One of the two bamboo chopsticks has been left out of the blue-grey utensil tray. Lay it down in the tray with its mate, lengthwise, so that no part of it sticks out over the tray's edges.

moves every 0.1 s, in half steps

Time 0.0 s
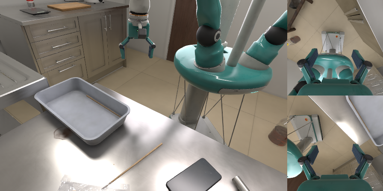C537 R500568400500600500402500482096e552477439 L640546361500600500402500482096e678482422

R500498500500500500490 L500498500
R502506481500506500500
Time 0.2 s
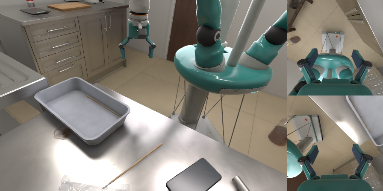C537 R500568400500600500402500482094e552477439 L640546361500600500402500482096e678482422

R503516450500514500481
R505526425500522500500
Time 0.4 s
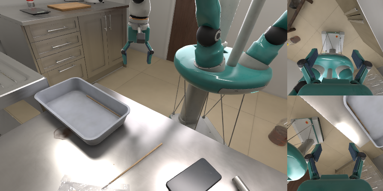C537 R500570393500600500401500489077e549478436 L640546361500600500402500482096e678482422

R506532412500530500487
R506534410500536500500
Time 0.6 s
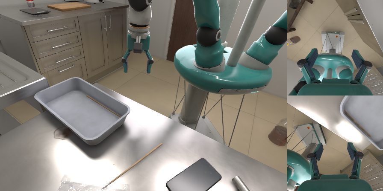C537 R501574383500600501400500501067e545481431 L640546361500600500402500482096e678482422

R505532408498536500485
R507532408498536500500
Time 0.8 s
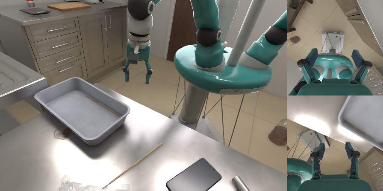C537 R502578373500600500401500514057e541485425 L640546361500600500402500482096e678482422

R507534408498536500486
R505534408498536500500
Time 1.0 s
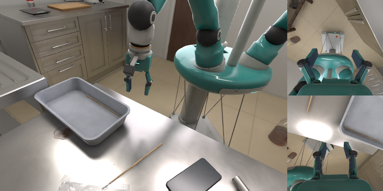C537 R502581366500600501403500525052e538489418 L640546361500600500402500482096e678482422

R505532408498536500486
R507532408498538500500
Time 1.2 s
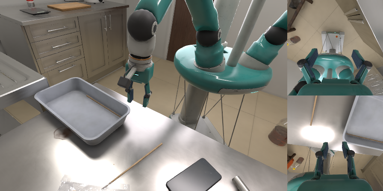C537 R503585356500600500407500538042e536494410 L640546361500600500402500482096e678482422

R507534408500538500486
R505536408498536500500
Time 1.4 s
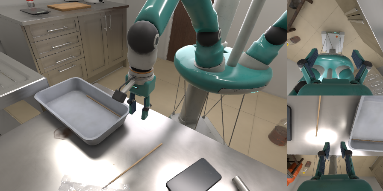C537 R504589343500600501415500553028e535501402 L640546361500600500402500482096e678482422

R504538411498536500500
R505540417498534500500
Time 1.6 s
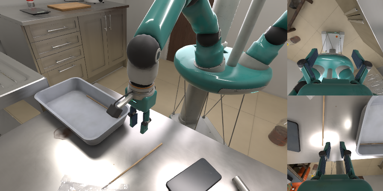C537 R504594333500600501423500564028e535509395 L640546361500600500402500482096e678482422

R505542423498532500500
R504540437498526500500
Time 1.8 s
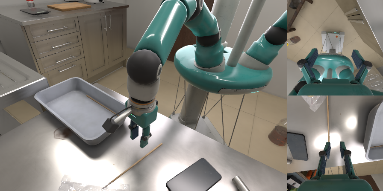C537 R504599325500600501431500573028e535518388 L640546361500600500402500482096e678482422

R502536454498516500500
R501522471498508500500
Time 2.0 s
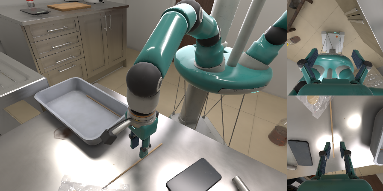C537 R505603321500600500435500576028e536525383 L640546361500600500402500482096e678482422

R502508489
hold
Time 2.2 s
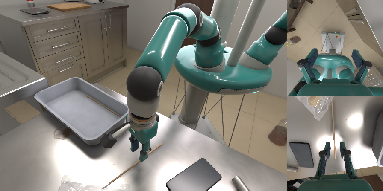C537 R505603320500600500436500576028e536527382 L640546361500600500402500482096e678482422

hold
R498496500
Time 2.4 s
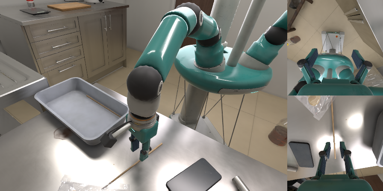C537 R505603320500600500435500576028e536527382 L640546361500600500402500482096e678482422

hold
R500502500
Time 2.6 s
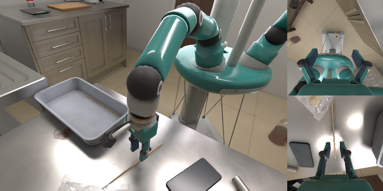C537 R505603320500600500435500576028e536527382 L640546361500600500402500482096e678482422

R500520500
R501536498
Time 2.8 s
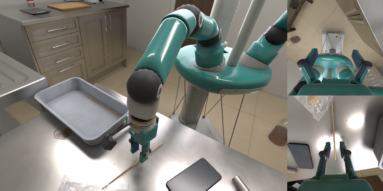C537 R505605320500600500435500576028e536528382 L640546361500600500402500482096e678482422

R501538498
R500528498
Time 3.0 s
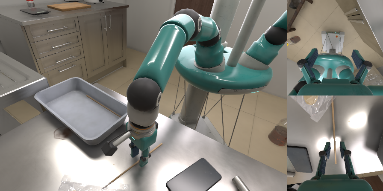C537 R505611319500600500435500576028e536531381 L640546361500600500402500482096e678482422

R500518500
R500510500
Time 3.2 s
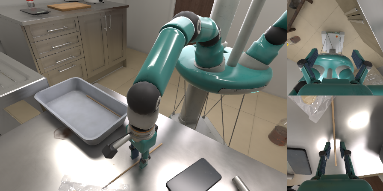C537 R505612319500600500435500576028e536532381 L640546361500600500402500482096e678482422

hold
hold
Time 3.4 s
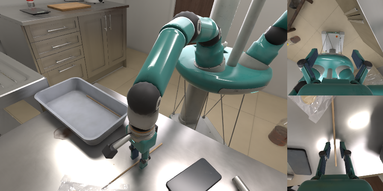C537 R505612319500600500435500576028e536532380 L640546361500600500402500482096e678482422

R500502502500500500490
R500502502500500500490
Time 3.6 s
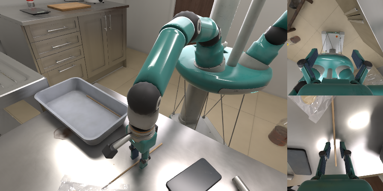C537 R505612319500600500435500576028e536532381 L640546361500600500402500482096e678482422

R500502500500500500490
R500502500500500500490
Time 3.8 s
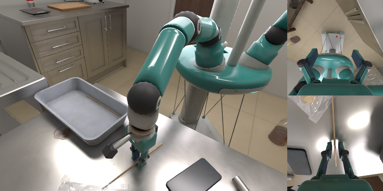C537 R505612319500600500435500576018e536532380 L640546361500600500402500482096e678482422

R500502502500500500481
hold
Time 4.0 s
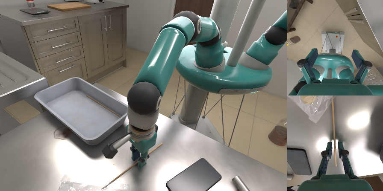C537 R505612319500600500435500576015e536532381 L640546361500600500402500482096e678482422

hold
R500502500
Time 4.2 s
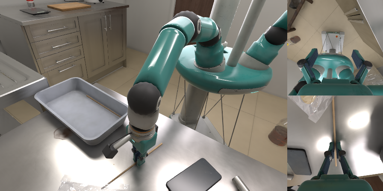C537 R505613319500600500435500576004e536532381 L640546361500600500402500482096e678482422

hold
hold
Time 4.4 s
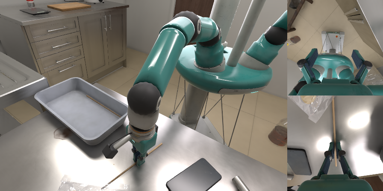C537 R505613319500600500435500576004e536532380 L640546361500600500402500482096e678482422

hold
hold
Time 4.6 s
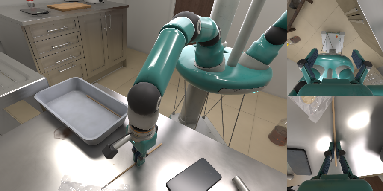C537 R505613319500600500435500576004e536532380 L640546361500600500402500482096e678482422

R513492513
R525482527
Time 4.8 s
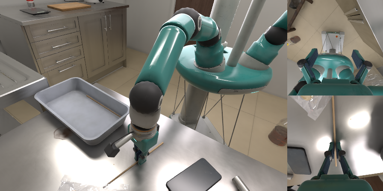C537 R507612321500600500435500576004e536530381 L640547361500600500402500482096e678482422

R517458537500508500500
R499442539500516500500
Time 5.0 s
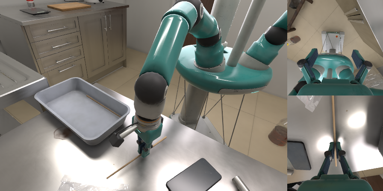C537 R508607325499600500439500579004e536522385 L640546361500600500402500482096e678482422

R480438536500526498500
R471444534501532498500
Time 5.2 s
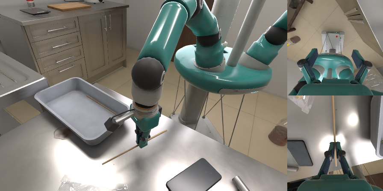C537 R507602328500600499445501583004e535517388 L640546361500600500402500482096e678482422

R467448534502536500500
R463452535500536500500
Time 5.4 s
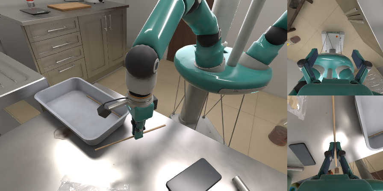C537 R502596332500600500459500591004e534514391 L640546361500600500402500482096e678482422

R460458540500536500500
R457464543500536500500
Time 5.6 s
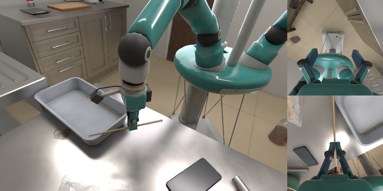C537 R498592337500600499472501596004e533511395 L640546361500600500402500482096e678482422

R455472545502536500500
R454478548502536500500
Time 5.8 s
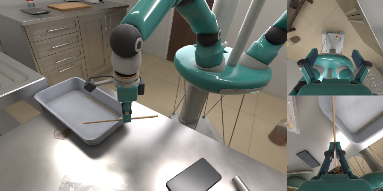C537 R493589342500600500486500599004e532509398 L640546361500600500402500482096e678482422

R452484548500536500500
R452490548500536500500
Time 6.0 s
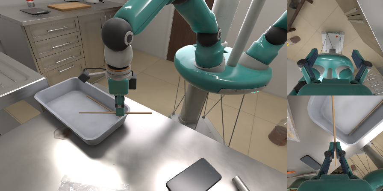C537 R489588346500600500496500600004e530508401 L640546361500600500402500482096e678482422

R452494548500536502500
R452496548500536502500
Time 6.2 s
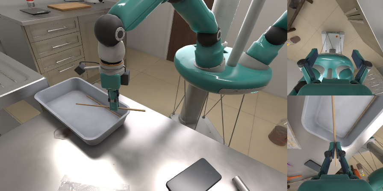C537 R482587352500600500513500599004e528508403 L640546361500600500402500482096e678482422

R452498548500536500500
R452498548500538500500
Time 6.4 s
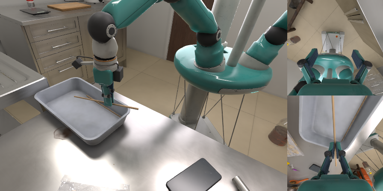C537 R477587357500600500527500596004e526508406 L640546361500600500402500482096e678482422

R452502548500536500500
R452506548500536500500
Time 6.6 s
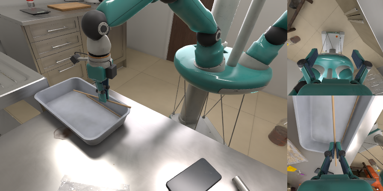C537 R472588363500600500540500592004e524509408 L640546361500600500402500482096e678482422

R452512548500536500500
R454516548500534502500
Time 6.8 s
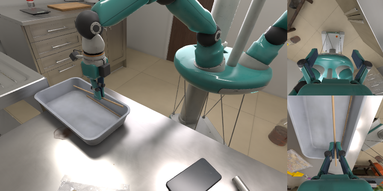C537 R467590368500600500552500585004e522510410 L640546361500600500402500482096e678482422

R458518541500528502500
R467516532500518500500
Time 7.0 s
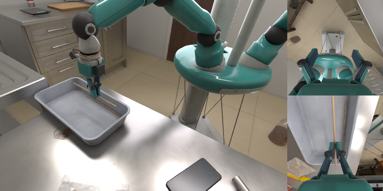C537 R463592372500600500560500580004e519512412 L640546361500600500402500482096e678482422

R480510521500508500500
hold
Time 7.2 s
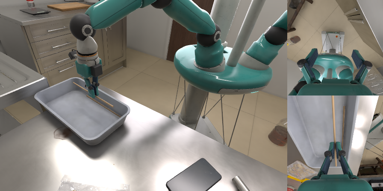C537 R461593374500600500561500579004e518513412 L640546361500600500402500482096e678482422

hold
hold
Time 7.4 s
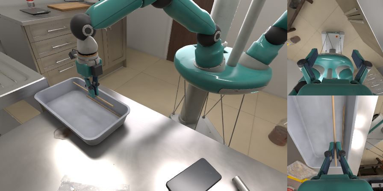C537 R461593374500600500561500579004e518513413 L640546361500600500402500482096e678482422

hold
hold
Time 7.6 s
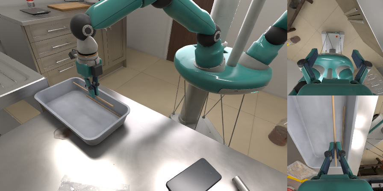C537 R461593374500600500561500579004e518513413 L640546361500600500402500482096e678482422

R500496500
R500494500500502500500
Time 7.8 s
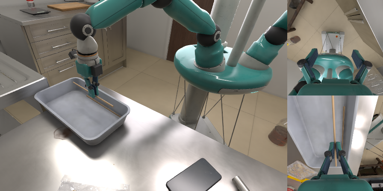C537 R461593374500600500561500579004e518513412 L640546361500600500402500482096e678482422

hold
hold
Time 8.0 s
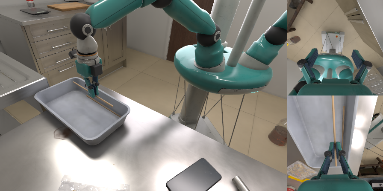C537 R461592374500600500562500578004e518513412 L640546361500600500402500482096e678482422

hold
R500530502
